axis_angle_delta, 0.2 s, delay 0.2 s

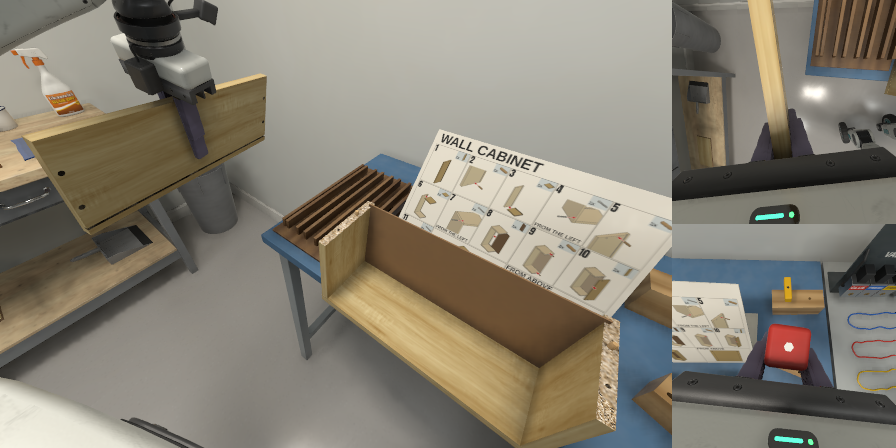R 480 -422 275, 43 -25 -86, -50 -86 0, 42. L 493 423 278, 15 20 -97, -12 -97 -22, 16. Base. Camera 149 28 503, 70 24 -68, 33 -94 0

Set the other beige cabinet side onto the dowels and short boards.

right position: -0.1 0.0 0.1; rotation: 0.38 -0.90 0.23 0.1; gripper: 3.2
left position: -1.0 -9.9 0.8; rotation: 0.53 0.00 -0.85 28.3; gripper: 0.0
base: 0.0 0.0 0.0
